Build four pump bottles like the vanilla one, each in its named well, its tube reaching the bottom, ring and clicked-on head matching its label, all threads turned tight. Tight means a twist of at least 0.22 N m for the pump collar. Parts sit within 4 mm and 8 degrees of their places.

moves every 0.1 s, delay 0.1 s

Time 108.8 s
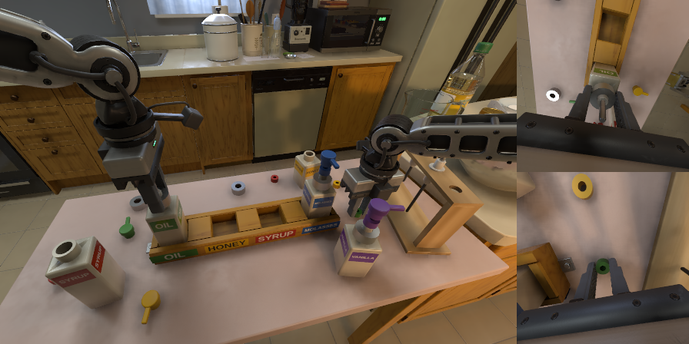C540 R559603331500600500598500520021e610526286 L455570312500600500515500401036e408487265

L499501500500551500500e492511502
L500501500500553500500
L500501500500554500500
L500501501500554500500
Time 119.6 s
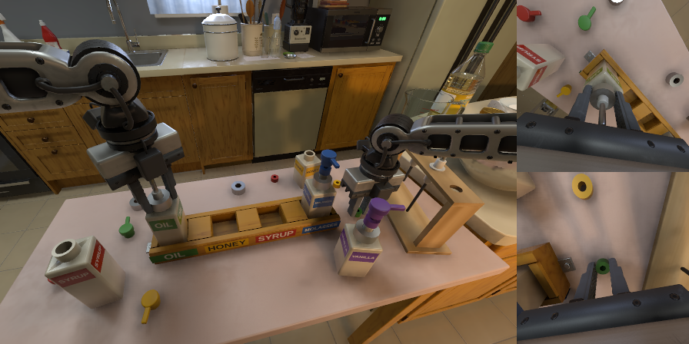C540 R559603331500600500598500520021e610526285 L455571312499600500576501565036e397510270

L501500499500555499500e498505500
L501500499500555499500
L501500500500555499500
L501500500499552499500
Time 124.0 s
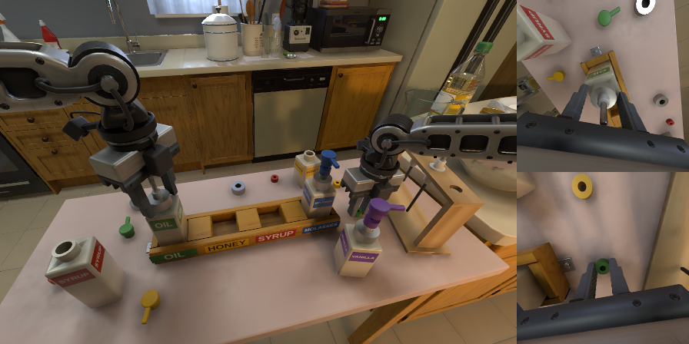C540 R559603331500600500598500520021e610526286 L455572312500600500529500596048e397509270

L500500500500467500500e501493498
L500500500500491500483
L500500500500520500500
L500500500500542500500
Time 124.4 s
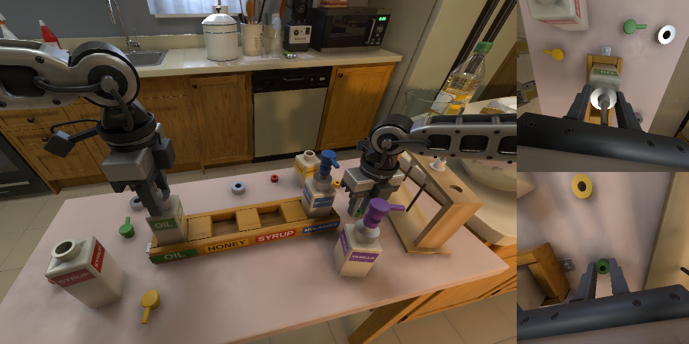C540 R559603331500600500598500520021e610526286 L455572312500600500495500600037e397507270

L500500499500553500500
L500500499500555500500e498507501
L500500499500555500500
L500500500500555500500
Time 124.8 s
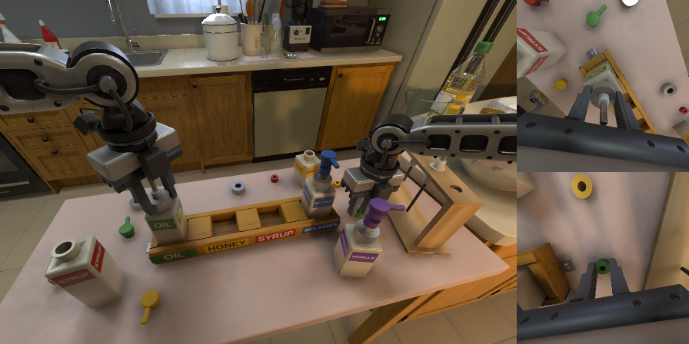C540 R559603331500600500598500520021e610526285 L455572312500600500564500577037e396510270

L500500500500556500500e499505501
L500500501500556500500
L500500501500555500500
L501500500500552500490
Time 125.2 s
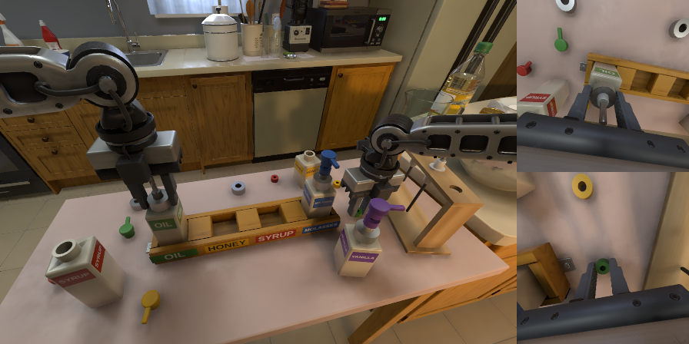C540 R559603331500600500598500520021e610526286 L455572312500600500600500507038e396513270

L501500500500533500500
L501500500500514500500
hold
hold
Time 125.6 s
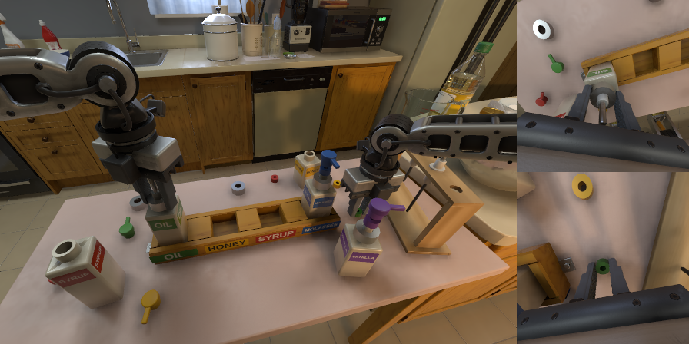C540 R559603331500600500598500520021e610526286 L455572312500600500595500470037e396515271

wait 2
L501500499500517500500
L501500499500532500500e500500500
L501500500500538500500
L501500500500536500500
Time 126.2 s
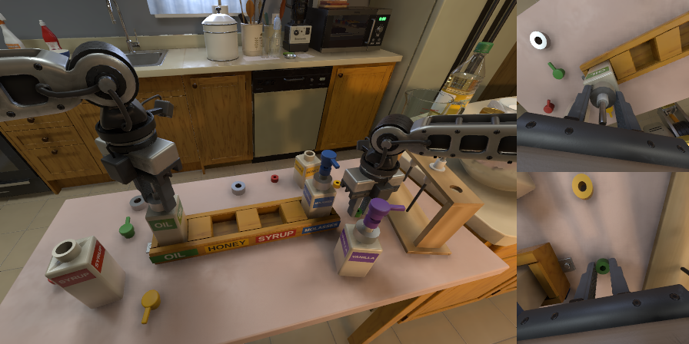C540 R559603331500600500598500520021e610526286 L455572312500600500586500450037e396515271

L501500500500524500500
L501500499
hold
hold
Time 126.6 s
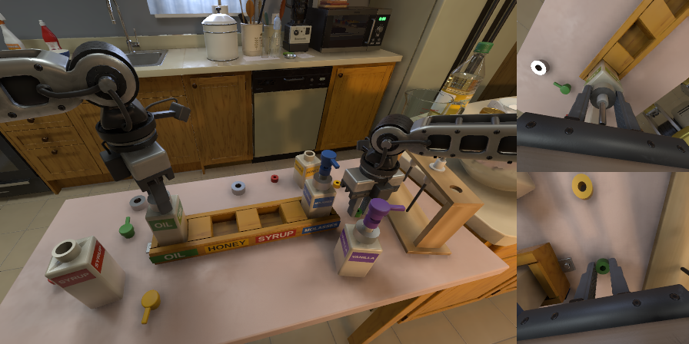C540 R559603331500600500598500520021e610526285 L455572312500600500566501425037e395516271

L501500499500478499511
L501500499500455499500e501494499
L499500500500445500500
L499500501500444500500
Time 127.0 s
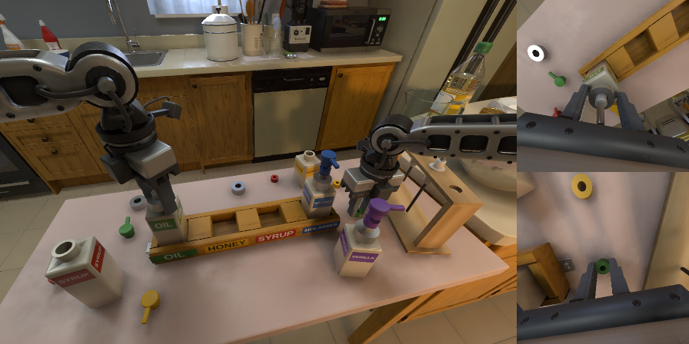C540 R559603331500600500598500520021e610526286 L455572311500600500586500449048e395515271

L500500500500444500500
L500500500500444500500e502492499
L500500500500444500500
L500500500500444499500
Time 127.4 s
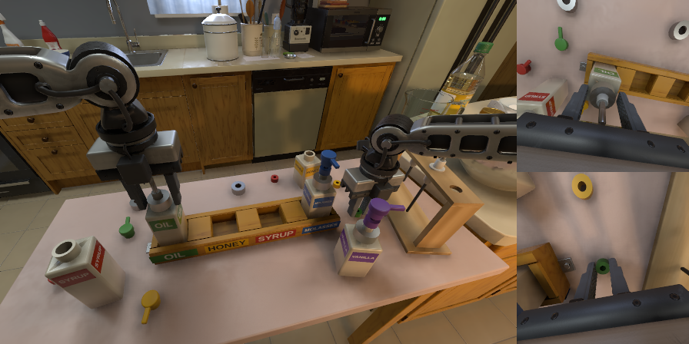C540 R559603331500600500598500520021e610526286 L455572312500600500596500529048e396512270

L500500500500443499500e501493498
L500500500500443500500
L500499500500444500500
L500500500500448500500
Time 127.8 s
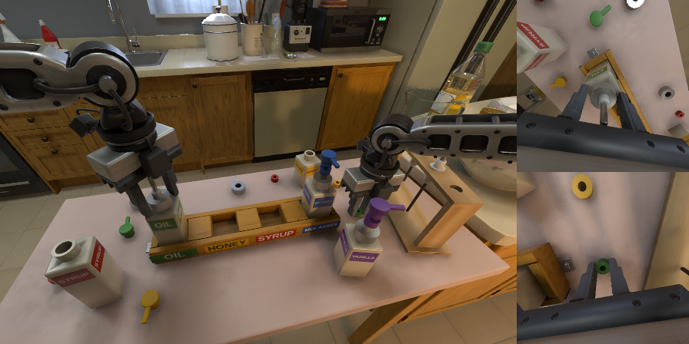C540 R559603331500600500598500520021e610526286 L455572312500600500542500591048e397509270

L499500500500466500500e502494499
L500500500500491500483
L500500500500520500500
L500500500500543500500
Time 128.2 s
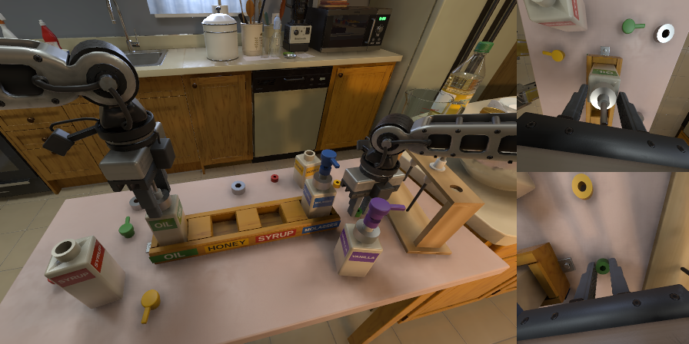C540 R559603331500600500598500520021e610526285 L455571312500600500495500600042e397507269

L500501499500553500500
L501500499500555500500e499505501
L500500499500555500500
L500500500500555500490
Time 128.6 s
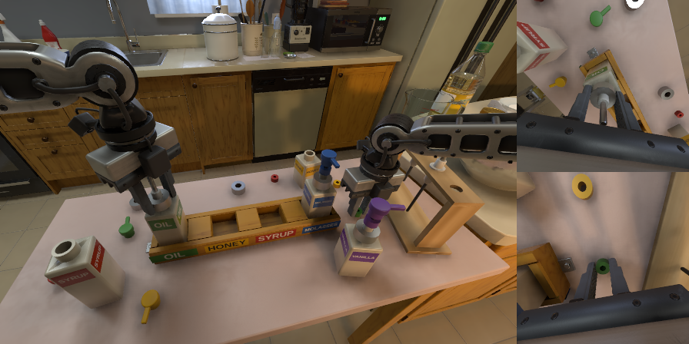C540 R559603331500600500598500520021e610526285 L455571312500600500559500581037e396510270

L500500500500556500500
L500500500500556500500e499505501
L500500500500556500500
L501500500500553500500
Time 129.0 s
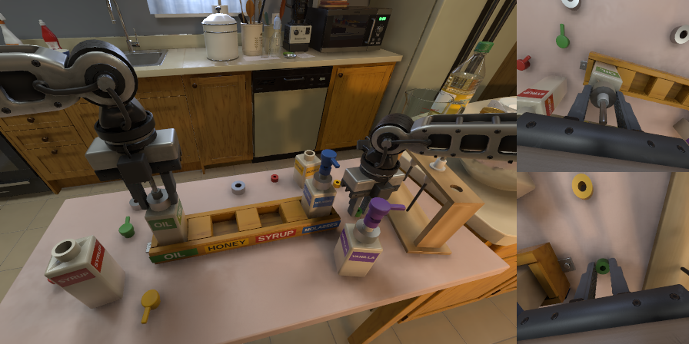C540 R559603331500600500598500520021e610526285 L455571311500600500599500514038e396513270

L501500500500533500490
L501500501500514500490
L501500500500504500490
hold
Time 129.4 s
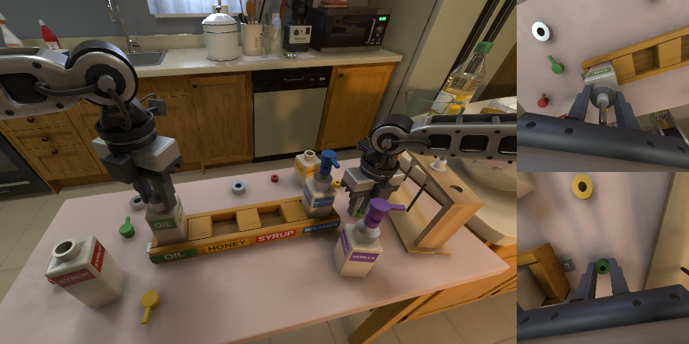C540 R559603331500600500598500520021e610526285 L455571312500600500594500466037e396515271

hold
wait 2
L501500500500515500500
L501500500500529500500e499502500
L501500500500535500500
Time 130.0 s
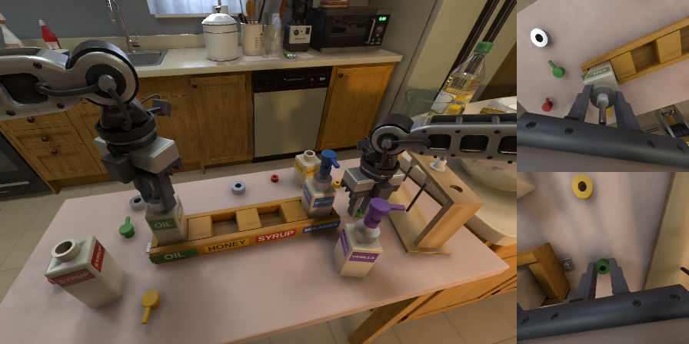C540 R559603331500600500598500520021e610526285 L455571312500600500589500453038e396515271

L501500500500533500500
L501500500500522500500
L501500499500510499500
hold
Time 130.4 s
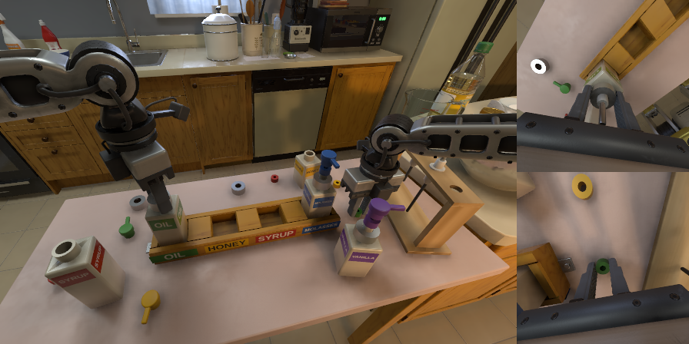C540 R559603331500600500598500520021e610526285 L455572312500600500566500425037e395516271

hold
L501500499499502500513
hold
L500500500500501500500
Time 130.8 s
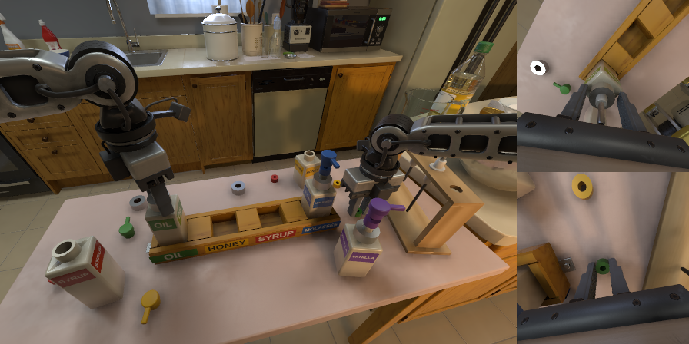C540 R559603331500600500598500520021e610526286 L455572312500600500565500424050e395516271

hold
R500495500 L500495500
R500485500 L500485500
R500472500 L500472500e502484497
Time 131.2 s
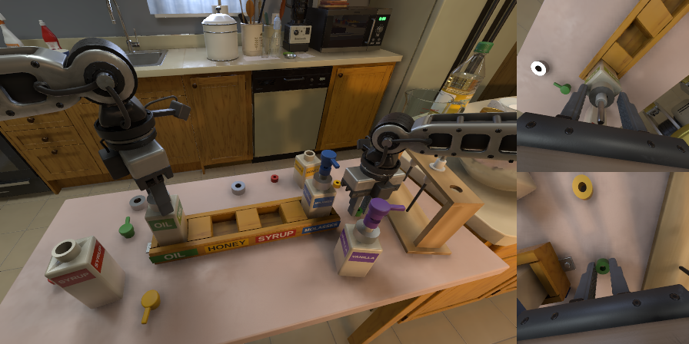C540 R559601331500600500598500520021e610525285 L455570312500600500565500424050e395516271

R500459500 L500459500e504478496
R500450500e502484494 L497458498500498500500
R500447500 L492467494500495500500
R500446500 L480479487500488500500
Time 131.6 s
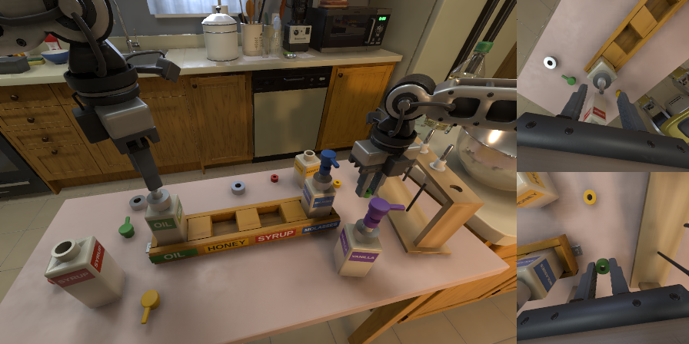C540 R559583331500600500598500520021e612521283 L454554311500600500566500425050e396508269

R500446500 L467488478500479500500
R497447499 L457494470500472500494
R492450498 L452498467500469500500e466504454
R481457497 L451500466499468500500e469507451
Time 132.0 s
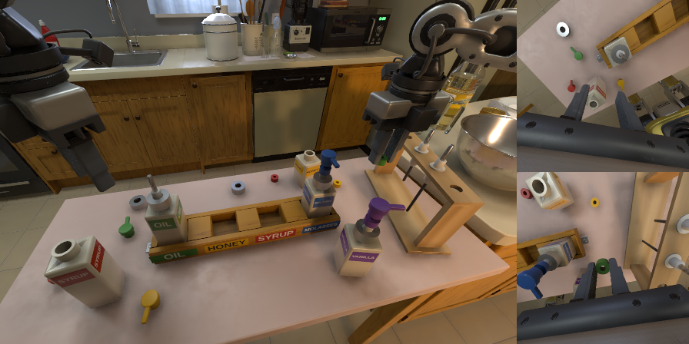C540 R559560331500600500598500520021e611515282 L439549301500600501587500451044e386507258

R467465495 L451499465499468500500e472513449
R456474492 L452497467499469500500e478515451
R451481490 L455494469499471500500e484513454
R449487490 L465490476500477500500
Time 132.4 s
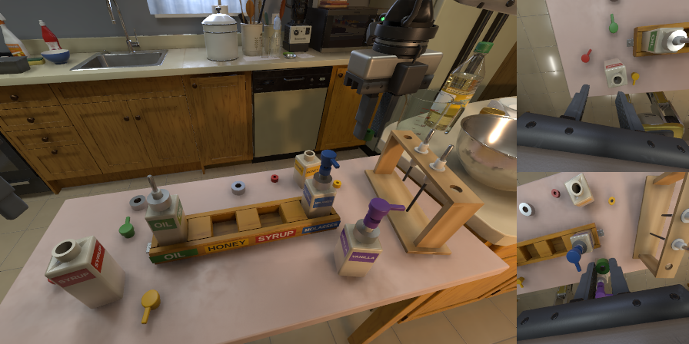C540 R544546328500600500598500520021e604506287 L419548286501600500600499495044e374512236

R448491490e466480517 L479487485500486501500
R448494491e463481516 L490488493499494501500
R447496491e461484515 L496494498499498500500
R447498490e459487514
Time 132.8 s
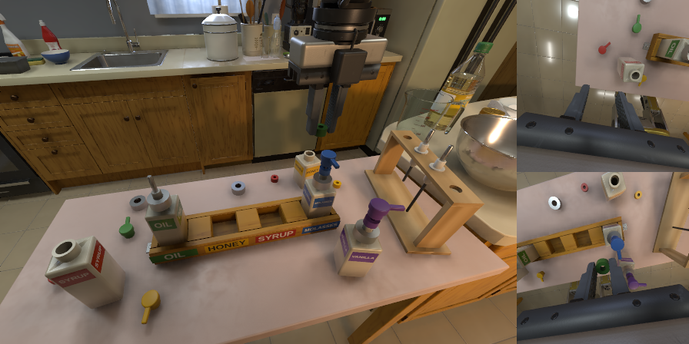C540 R521542324501600500598500520021e589497295 L410544281500600500599500514044e371515226

R447499489
R447501490
R447502490
R447503490
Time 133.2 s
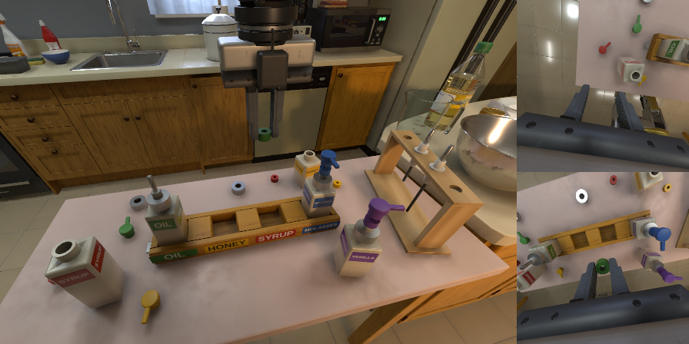C540 R498542320501600500598500520021e570493301 L410544281500600500599500514044e371515226

R447505490
R447507490
R448508490
R449510490
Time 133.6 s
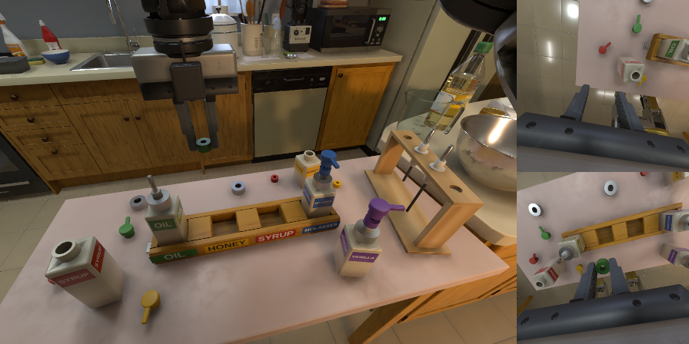C540 R475545315501600500598500520021e549492303 L410544281500600500599500514044e371515226

R451513491
R461515493
R476515495
R489512498
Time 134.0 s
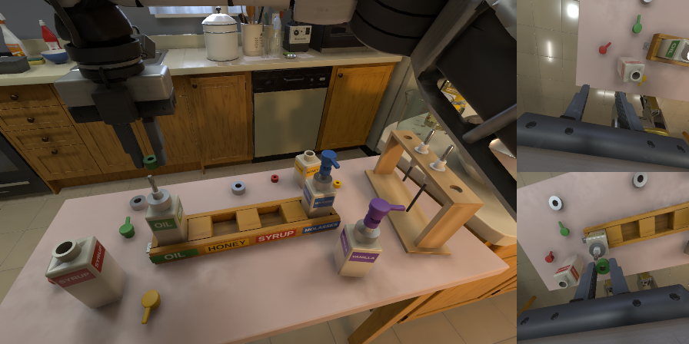C540 R457550312500600500598500520021e529496300 L410544281500600500599500514044e372515226

R496506500
R499501500
hold
hold
hold
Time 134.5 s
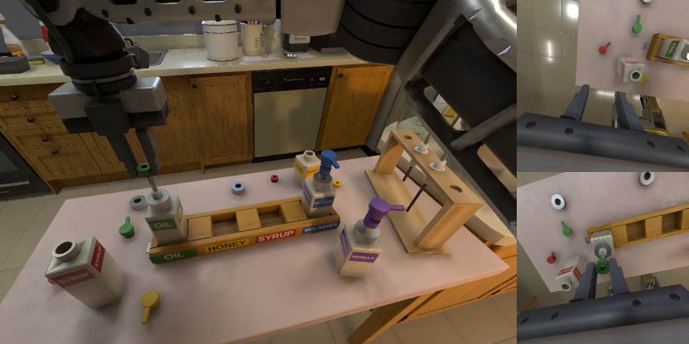C540 R455552311500600500598500520021e526498300 L410544281500600500599500514044e371515226

R500506501
R500513502
R501518501e500504502
R501518501
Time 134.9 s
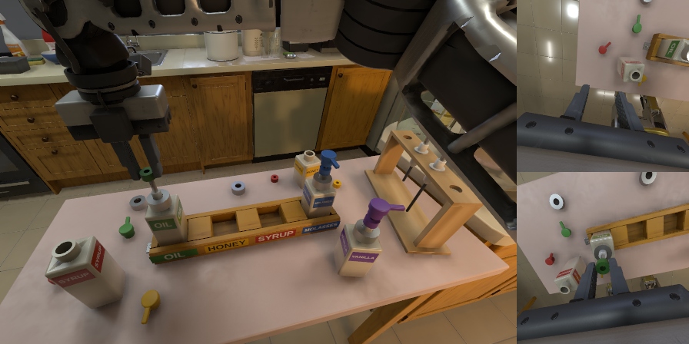C540 R455556312500600500598500520021e526499301 L410544281500600500599500514044e371515226

R500517500
R500515500
R500509500
hold
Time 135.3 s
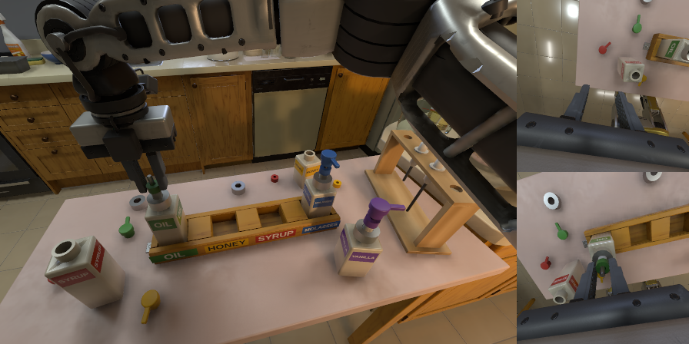C540 R455563312500600500598500520021e526501302 L410544281500600500599500514044e371515226

hold
R500500500500500500513
hold
hold
hold
